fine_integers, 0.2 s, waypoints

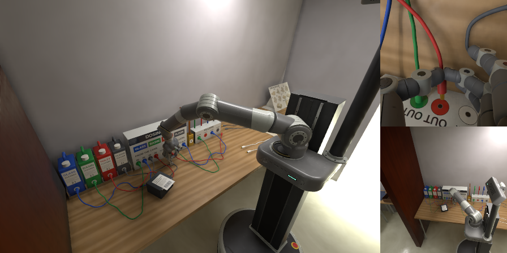R 329 -607 45, -24 -8 -97, 97 4 -25, 0, tips 0 -10 157, 30 48 186, 0 7 163, -30 33 180. Base. Camera 816 269 841, -51 -71 -48, -81 59 -1
32898,-60704,4503,-20682,-21736,3404,0,0,-1034,15669,3034,4804,18617,0,743,16260,-3034,3268,17966,0,0,0

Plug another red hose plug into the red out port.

32829,-61864,4183,-20736,-21730,3462,0,0,-421,15282,3034,4804,18417,0,-800,15165,-3034,3068,17766,-1,0,4
